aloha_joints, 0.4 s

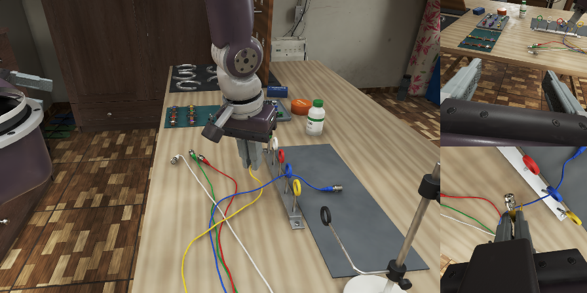R joints 11 35 35 97 24 0 -42, 448 -261 90, 21 -4 -98, 12 -99 7, 8. L joints 63 46 41 122 -92 -68 142, 302 211 175, 73 -60 -32, -66 -74 -11, 94. Torso joints 771. Camera 1 -507 423, 70 51 -51, 58 -81 -1
[1.108, 0.804, 0.708, 2.138, -1.604, -1.182, 2.485, 1.00, 0.184, 0.619, 0.606, 1.698, 0.414, 0.000, -0.727, 0.09, 0.771]

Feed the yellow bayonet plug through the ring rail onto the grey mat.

[1.107, 0.815, 0.710, 2.128, -1.602, -1.182, 2.482, 1.00, 0.251, 0.640, 0.558, 1.779, 0.702, 0.008, -0.609, 0.00, 0.774]
